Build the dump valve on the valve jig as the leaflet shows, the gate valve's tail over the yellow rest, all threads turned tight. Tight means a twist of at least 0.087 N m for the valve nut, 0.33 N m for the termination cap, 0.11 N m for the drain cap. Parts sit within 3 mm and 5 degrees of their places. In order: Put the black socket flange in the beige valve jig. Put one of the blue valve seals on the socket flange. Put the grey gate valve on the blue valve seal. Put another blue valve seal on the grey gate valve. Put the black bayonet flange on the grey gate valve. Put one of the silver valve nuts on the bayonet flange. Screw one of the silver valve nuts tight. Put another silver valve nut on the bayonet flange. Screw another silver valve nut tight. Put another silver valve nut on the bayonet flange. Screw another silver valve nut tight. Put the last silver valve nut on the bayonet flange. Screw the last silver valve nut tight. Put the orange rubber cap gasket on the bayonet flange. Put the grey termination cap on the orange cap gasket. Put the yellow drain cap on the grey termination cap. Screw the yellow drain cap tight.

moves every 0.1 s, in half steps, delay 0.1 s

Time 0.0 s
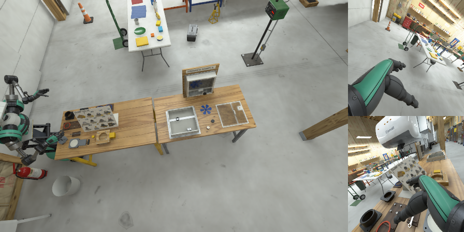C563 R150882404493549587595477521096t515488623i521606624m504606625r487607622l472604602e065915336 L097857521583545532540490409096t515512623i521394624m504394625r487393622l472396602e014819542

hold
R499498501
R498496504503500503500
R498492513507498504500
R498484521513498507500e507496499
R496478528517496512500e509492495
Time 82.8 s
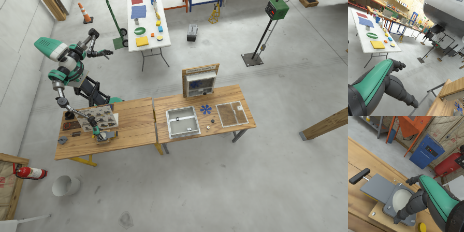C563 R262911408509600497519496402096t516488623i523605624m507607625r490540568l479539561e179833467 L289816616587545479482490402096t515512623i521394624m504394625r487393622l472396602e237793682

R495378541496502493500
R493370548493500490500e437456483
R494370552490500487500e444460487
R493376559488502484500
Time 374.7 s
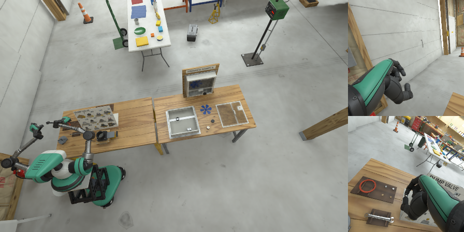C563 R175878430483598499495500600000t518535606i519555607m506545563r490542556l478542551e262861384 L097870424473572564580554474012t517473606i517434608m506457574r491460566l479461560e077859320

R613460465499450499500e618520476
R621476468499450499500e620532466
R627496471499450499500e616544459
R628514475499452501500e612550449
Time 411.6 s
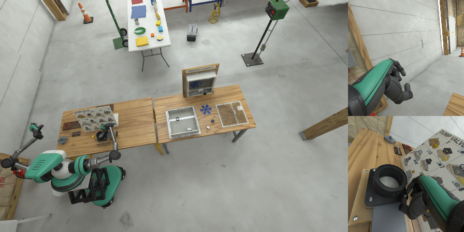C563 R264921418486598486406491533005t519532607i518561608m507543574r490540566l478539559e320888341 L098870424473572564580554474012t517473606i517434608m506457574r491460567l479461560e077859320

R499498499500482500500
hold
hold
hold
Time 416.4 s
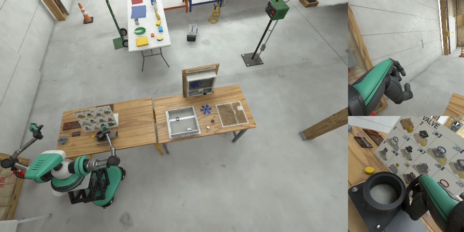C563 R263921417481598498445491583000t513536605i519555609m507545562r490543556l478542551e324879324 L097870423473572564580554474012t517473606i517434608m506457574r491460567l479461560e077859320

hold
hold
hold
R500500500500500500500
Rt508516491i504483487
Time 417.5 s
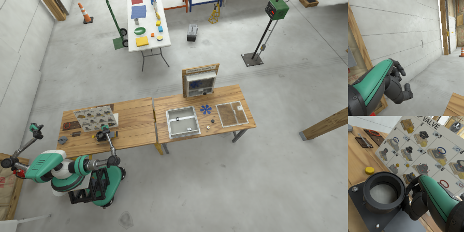C563 R264921417480598498444490582000t514535606i520555609m507545562r490543556l478542551e324879324 L098870424473572564580554474012t517473606i517434608m506457574r491460567l479461560e077859320

Rt499498500i498502500
Rt500495501i499507500m500499502r500499502l501499502
Rt502493502i499508500m500499506r500499505l501499504
Rt503495503i499507500m499499509r500499505l501499504
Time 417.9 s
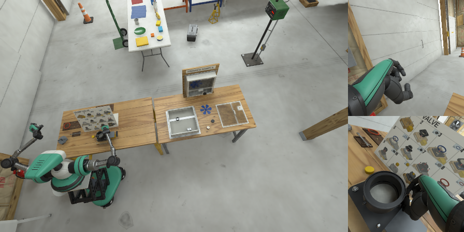C563 R264922417481598497445491583002t513534604i518557608m507545563r490543556l478542551e324879324 L097870423473572564580554474012t517473606i517433608m506457574r491460567l479461560e077859320

Rt504498502i500503500m499500508r500499505l500499505
Rt503501501m500500506r500499505l501499504
Rt502500500i500498499m500500504r500498505l501498504
Rt501502500i500496498m500500501r500499502l501499501
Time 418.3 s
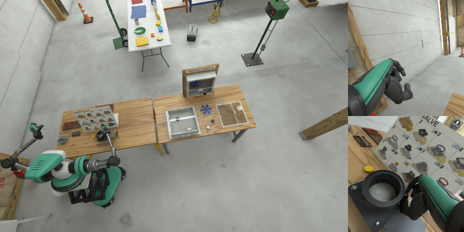C563 R265922417481598497445492583008t517531605i518564608m506543573r490541563l478540558e324878324 L098870423473572564580554474012t517473606i517433608m506457574r491460567l479461560e077859320

Rt501503500i501495498m500500497r500500497l501500498
Rr500500497
Rt500500501i499502501m500500502r500500502l500500502
R499508501t500498502
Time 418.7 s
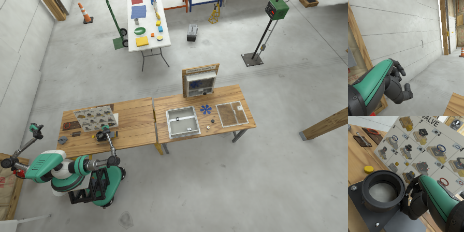C563 R264922417481598497445492583003t518533604i519559606m506543571r490540562l479540557e324879324 L098870423473572564580554474012t517473606i517433608m506457574r491460567l479461560e077859320

hold
hold
Rt499499502
hold
hold
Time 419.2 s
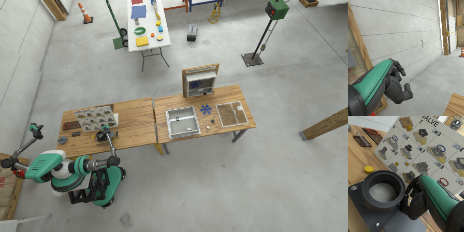C563 R264922417481598497445491583006t518532605i518563608m507543574r490540566l478539560e324879324 L098870423473572564580554474012t517473606i517433608m506457574r491460567l479461560e077859320

R497510503500480500500
R497510503500456500500
R496510504500430500500t500499502
R494510506500414500500
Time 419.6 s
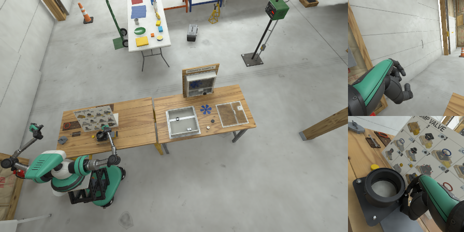C563 R265922417482598494430492571006t518532605i518562608m507543574r490540566l478539560e324880327 L098870423473572564580554474012t517473606i517433608m506457574r491460567l479461560e077859320

R491508505499420501500
R491508503499438501500
R492508500500464500500
hold
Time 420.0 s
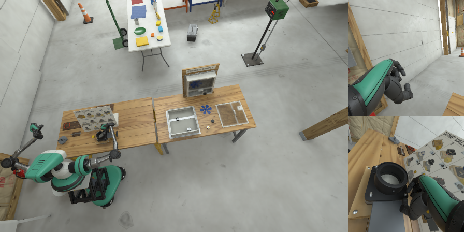C563 R265922418487598486404491527007t518531606i518562608m507543574r490540566l478539560e320889343 L098870424473572564580554474012t517473606i517433608m506457574r491460567l479461560e077859320

hold
hold
hold
R492508497497498500500t500504500i500496500
R490508496t500505500i501495500
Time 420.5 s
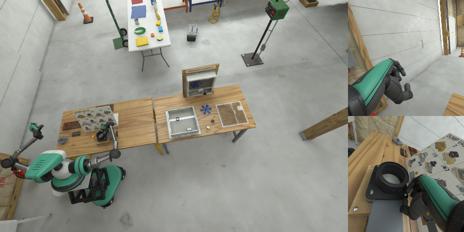C563 R264922418487598486404491526007t517531606i518562608m507543574r490540566l478539560e319889344 L098870423473572564580554474012t517473606i517433608m506457574r491460567l479461560e077859320

R490508496t500503500
Rt501500500i501495500
Ri500495500
Ri500497500
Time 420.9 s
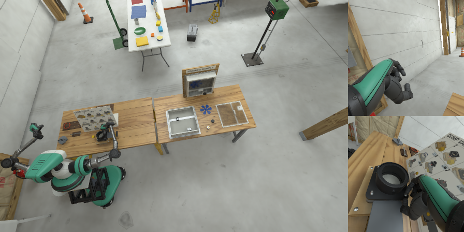C563 R264922418488598485404492526005t517530606i519557608m506544575r490540566l478539560e319889344 L098870424473572564580554474012t517473606i517433608m506457574r491460567l479461560e077859320

Rt501507498i501495497m500500498r500500499l501500499
Rt501515494i502489493m500500497r500500497l501500497
Rt502519491i503485490
Rm500500497r500500497
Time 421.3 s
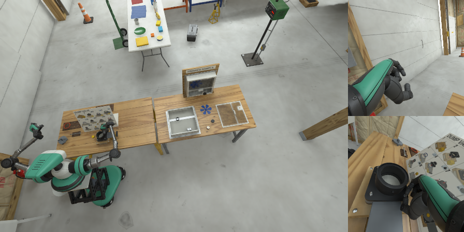C563 R263921418487598485404492526000t517535605i519553606m507544573r491540565l479539558e319889344 L098870423473572564580554474012t517473606i517433608m506457574r491460567l479461560e077859320

Rt502515493m500500497r500500497l501500497
Rt503513495i502490495m500500497
Rt503513494i502489494m500500497r500500497
R500510497500512500500m500500497r500500497l500500498
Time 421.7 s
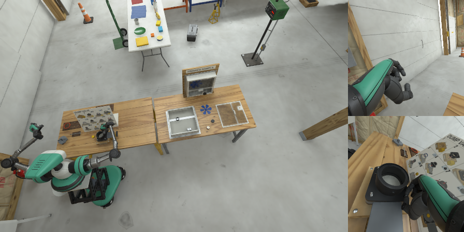C563 R263921418487598485404491526000t516537604i519552606m507544569r491540561l479539555e319889344 L098870423473572564580554474012t517473606i517434608m506457574r491460567l479461560e077859320

R503510497500526500500
R504510496500534500500t503513493i502488493m500500497r499501497l500500498
R504512496499534499500
R503512497499534499500t504514493i502486492m500500497l500501498
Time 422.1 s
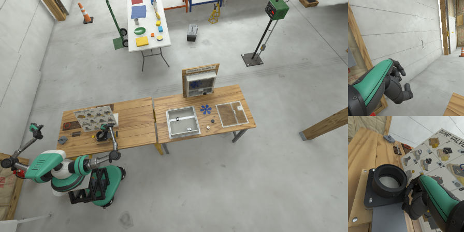C563 R264921418485598488410491542000t515537604i520553606m507544566r490540558l479539553e321887339 L097870423473572564580554474012t517473606i517434608m506457574r491460567l479461560e077859320

R503512497500534500500
R503512497500534500500m500501498r500501499l500501499
R503512497499534499500
R504512496497534500500
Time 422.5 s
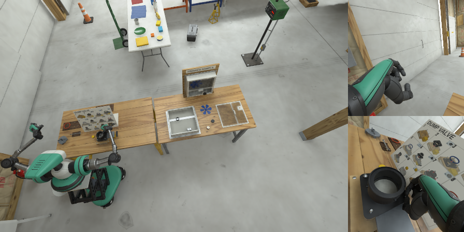C563 R264921418482598492422491562000t514537604i520553606m507545564r490541557l479540551e323883332 L097870423473572564580554474012t517473606i517434608m506457574r491460567l479461560e077859320

R504512496499534501500t506514492m500500499r500502499l500501499
R504512496500536500500
R504512496499534499500
R503512497497522500500t508514493i502486491
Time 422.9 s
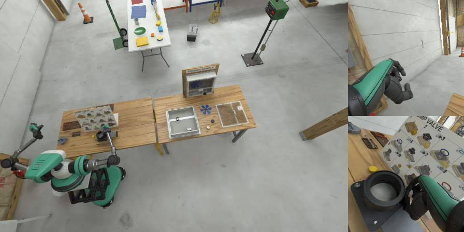C563 R264921417481598497440491579000t513538604i520553607m507545563r490543556l478541551e324879325 L097870423473572564580554474012t517473606i517434608m506457574r491460567l479461560e077859320

hold
hold
Rt510514492
R501500501500500500500
hold
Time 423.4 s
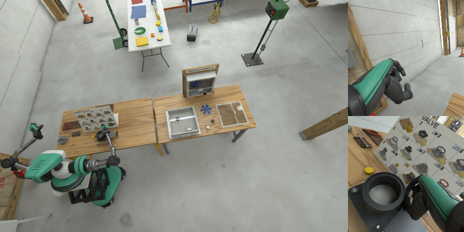C563 R264921417480598497445491583000t512538604i520553607m507545562r490543556l478541551e324878324 L097870423473572564580554474012t517473606i517434608m506457574r491460567l479461560e077859320

hold
hold
R500500500500500500500
Rt511515492i503486490
hold
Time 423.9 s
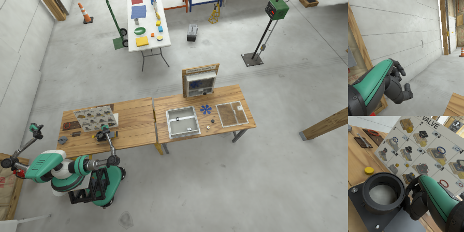C563 R263921418481598498444491583000t512537605i520552607m507545562r490543556l478541551e324878324 L098870424473572564580554474012t517473606i517434608m506457574r491460567l479461560e077859320

hold
Rt510516491i503487490
R503506500t506508497i501493496
R506512497500502500500t501500500i501500500
R506516497t500499500i500501500
R506516497497502500500t500497500i500502500
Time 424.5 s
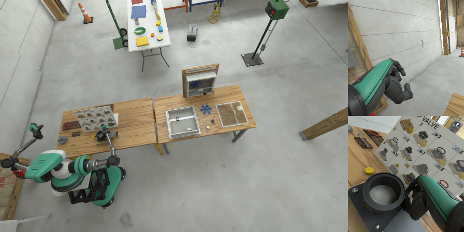C563 R263921417481598498445490583000t511538604i519553607m507545562r490543556l478541551e324878324 L097870423473572564580554474012t517473606i517434608m506457574r491460567l479461560e077859320

Rt500496501i499502501
Rt500494501i499504501
Rt502491503i498510502m500499505r500499502l500499501
R506512500t505490504i498512502m500498507r500498506l501498505
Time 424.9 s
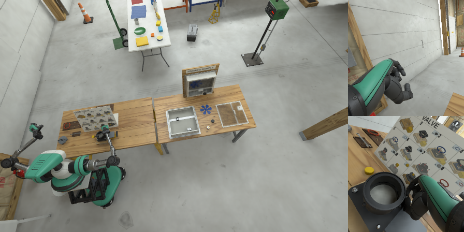C563 R263921417480598498445491583000t512535603i519555605m507545562r490543556l478541551e324878323 L097870423473572564580554474012t517473606i517434608m506457574r491460567l479461560e077859320

Rt505495503i498512504m500498508r500498504l500499504
Rt504500501i499504501m499500506r500499505l501499505
Rt502503501i500498500m499501505r500499505l501499505
Rr500499505l501499504
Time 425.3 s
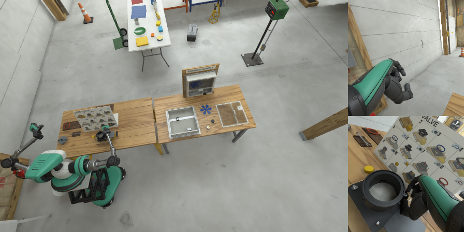C563 R265922417481598497445492583011t517529605i517566608m506543571r490541562l478540556e324877323 L098870423473572564580554474012t517473606i517433608m506457574r491460567l479461560e077859320

Rt501503500l501500503
Rt501500501
Rt501503500i501495498m500500499r500500499l501500499
Rt501506499i501491496m500500497r500500497l501500497
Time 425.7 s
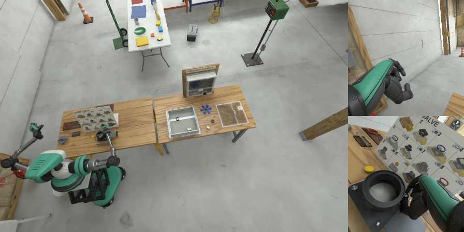C563 R265922417481598497445492583007t517531604i518564608m506544573r490540566l479539559e324878323 L098870423473572564580554474012t517473606i517433608m506457574r491460567l479461560e077859320

Rt501507499
Rt500498502i499503501m500500502r500500501l500500501
Rt499495503m500500502
Rm500500503
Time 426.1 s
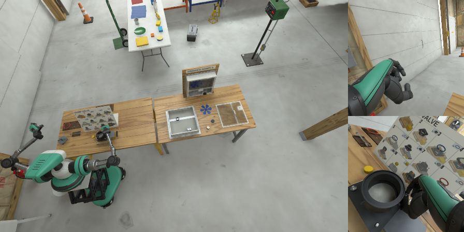C563 R264922417481598497445491583000t518535604i519558606m506544571r491540564l479539557e324878323 L098870424473572564580554474012t517473606i517433608m506457574r491460567l479461560e077859320

hold
hold
R497508503500480500500
R496508504500456500500
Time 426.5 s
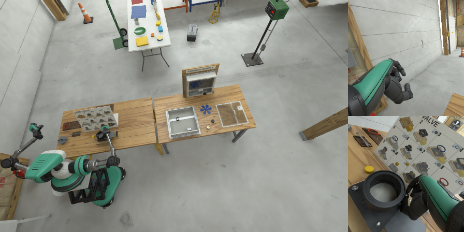C563 R264922417481598497445491583007t518532605i518563608m506543574r491540566l479539559e324877323 L098870423473572564580554474012t517473606i517433608m506457574r491460567l479461560e077859320

R494508506500430500500
R493508507499414501500
R491506505499420501500
R491506503499438501500
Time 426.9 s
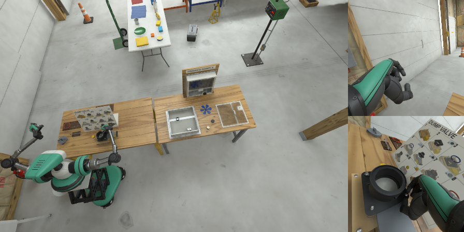C563 R264922417484598490415492552007t518531605i518563608m506543574r491540566l479539559e323885334 L098870423473572564580554474012t517473606i517433608m506457574r491460567l479461560e077859320

R492506500500464500500t500500501
hold
hold
hold
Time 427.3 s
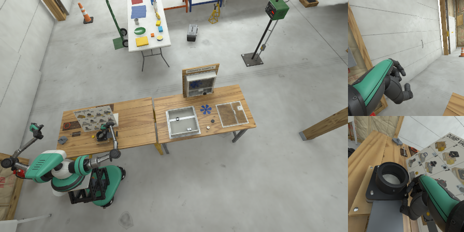C563 R264922418488598486404492526008t517531606i518563608m506543574r491540566l479539559e319890343 L098870424473572564580554474012t517473606i517433608m506457574r491460567l479461560e077859320

hold
R492506497499498501500t500503500i500497500
Rt500505500i500495500
R490508498t500503500
Rt501500500i501495500
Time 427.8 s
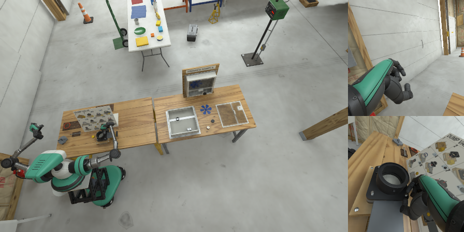C563 R264922417487598485404492526007t517531606i518561608m506543574r491540566l479539559e319890344 L098870424473572564580554474012t517473606i517433608m506457574r491460567l479461560e077859320

Ri501495500
Ri501495500
Ri500495500
R493508496t500504499i500496498
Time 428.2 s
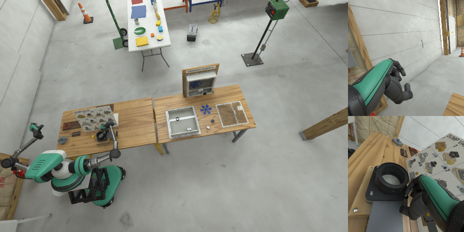C563 R264921418487598485404492526006t518529606i519556608m506544575r491540566l479539559e319890344 L098870424473572564580554474012t517473606i517433608m506457574r491460567l479461560e077859320

Rt501512496i502491494m500500497r499501498l500501498
Rt501518491i503485489r500500497l501500497
Rt501517492i503485490r500500497l501501497
Rm500500497r500500497l501501498
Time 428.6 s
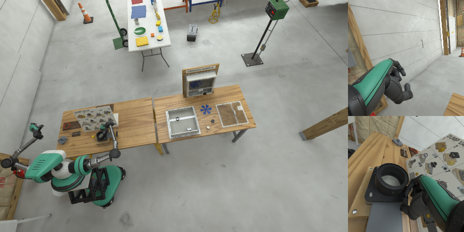C563 R263921418487598485404492526000t518534605i520553606m506544572r490540564l478540558e319890344 L097870424473572564580554474012t517473606i517433608m506457574r491460567l479461560e077859320

R497510497500502500500i502488493m500500497r500500497l500500498
R500512497500512500500m500500497r500500497l500500498
R504514496500524500500i503487492m500500497r500500497l500500498
R506514497500532500500m500500497r500501497l500501498
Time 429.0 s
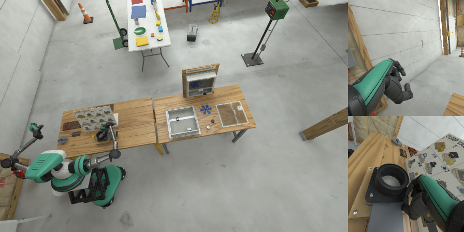C563 R263921417486598486405491531000t517535605i519552606m507544569r490540560l479540554e320888341 L098870423473572564580554474012t517473606i517434608m506457574r491460566l479461560e077859320

R506514497500534500500
R506514497500534500500m500500497r500501498l500501498
R506514497499534499500
R504514499499536499500
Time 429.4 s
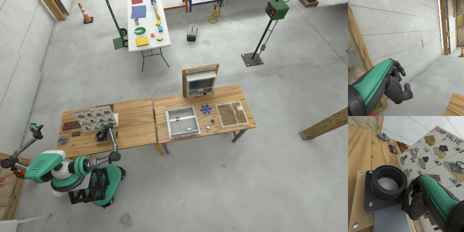C563 R263921417483598490414490550000t515536605i519552606m507544566r490541558l479541553e322885335 L097870423473572564580554474012t517473606i517434608m506457574r491460566l479461560e077859320

R504514499500536500500m500501498r499501499l500501499
R506514497499534501500
R506514497497534500500
R504514499497536500500t506515491r500501499
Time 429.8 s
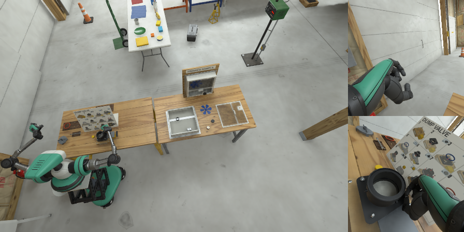C563 R263921417481598495431490571000t514536606i519553607m507545563r490542556l478542551e324879327 L097870423473572564580554474012t517473606i517434608m506457574r491460567l479461560e077859320

R504514499500534500500
R504514499500520500500
hold
R506516500497502500500
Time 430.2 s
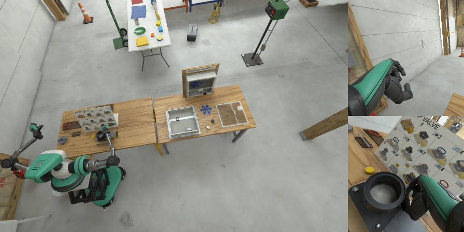C563 R263921417481598499444490583000t513535606i519554607m507545563r490543556l478542551e324877323 L097870423473572564580554474012t517473606i517434608m506457574r491460566l479461560e077859320

hold
R501502501500500500500
hold
Rt508515490
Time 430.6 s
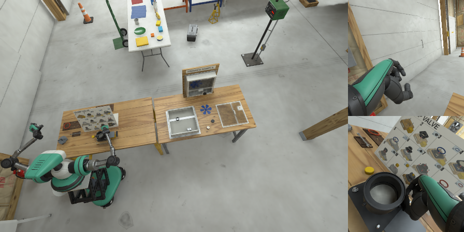C563 R263921417481598498444491582000t513535606i519553607m507545563r490543556l478542551e324877323 L097870423473572564580554474012t517473606i517434608m506457574r491460567l479461560e077859320

hold
R500500500500500500500
hold
hold
hold
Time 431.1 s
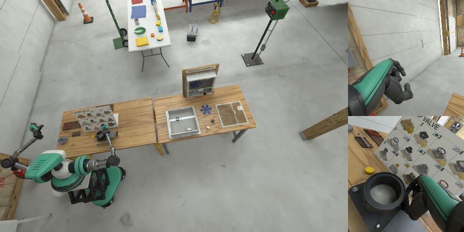C563 R263921417481598498444490582000t515535607i519553608m507545563r490543556l478542551e324877323 L098870424473572564580554474012t517473606i517434608m506457574r491460567l479461560e077859320

Rt506516491i503486491
R503506500t503508496i501493496
R504514499499504501500t500499500i500499500
R506518500497504500500i500501500
Rt500498500i500502500
Rt500497500i499503501
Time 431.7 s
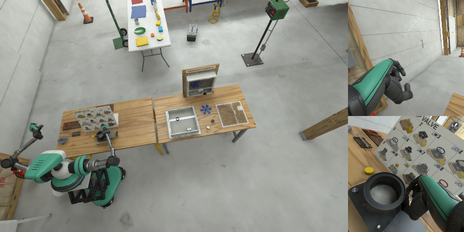C563 R263921417480598499445490583000t515534606i519554607m507545563r490543556l478542551e324877323 L097870423473572564580554474012t517473606i517434608m506457574r491460566l479461560e077859320

Rt500496501i499504502
R504512499t501495501i498508502m500499504r500499504l501498503
Rt502497501m500498507r500497506l501497505
Rt502499502m500498507r500497507l501498505
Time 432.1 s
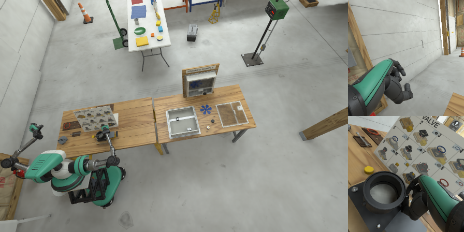C563 R264922417481598498445491583007t515531605i518560608m507545565r490542558l478541552e324876323 L098870423473572564580554474012t517473606i517433608m506457574r491460567l479461560e077859320

Rt502501502i500501500m499500506r500499506l501499505
Rm499500505l501500504
Rr500501503
Rm500500502
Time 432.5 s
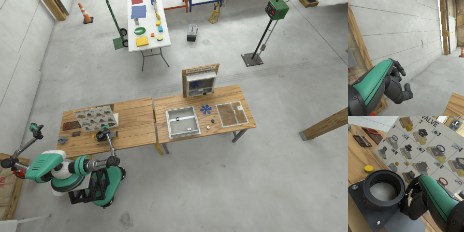C563 R265922417481598498445491583007t517531605i518563608m506543573r490540565l479539559e324876323 L098870423473572564580554474012t517473606i517433608m506457574r491460567l479461560e077859320

hold
hold
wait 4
R496510504500480500500
R494512506499456501500
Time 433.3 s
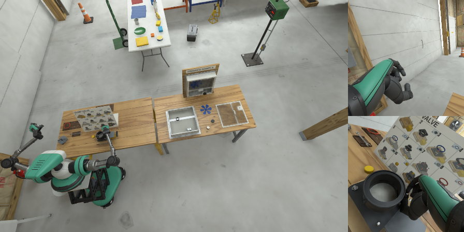C563 R265922417481598498445491583007t517531605i518563608m506543574r490540566l479539559e324876323 L098870423473572564580554474012t517473606i517433608m506457574r491460567l479461560e077859320

R493512507499430501500
R491512508499414501500
R491512508499418501500
R491512505499438501500
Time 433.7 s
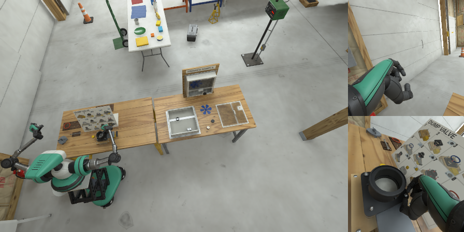C563 R264922417484598490415492553007t518531605i518563608m506543574r490540566l479539559e322885335 L098870423473572564580554474012t517473606i517433608m506457574r491460567l479461560e077859320

R493510501499464501500
hold
hold
hold
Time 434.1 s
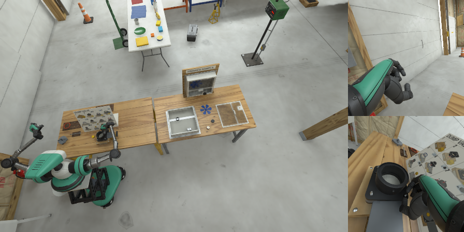C563 R264922418487598485404491526007t519531605i518563608m506543574r490540566l479539559e319891344 L098870423473572564580554474012t517473606i517433608m506457574r491460567l479461560e077859320

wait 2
R496512501500500500500t499504501i500495500
hold
Ri500495500
Rt499500502i500499500
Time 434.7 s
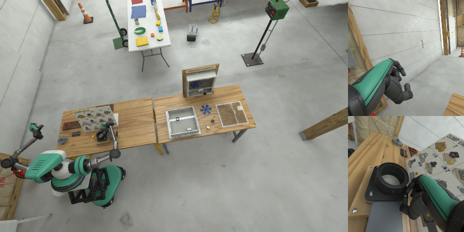C563 R264922418487598486404491526003t518534605i518559608m506543574r490540566l479539559e319891344 L098870423473572564580554474012t517473606i517433608m506457574r491460567l479461560e077859320

Rt500504499i501495497m500500499r500500499l500500499
Rt501510496i502489494m500500497r500500497l500500497
Rt502515493i503485491
Rt502515493m500500497r500500497l501501497
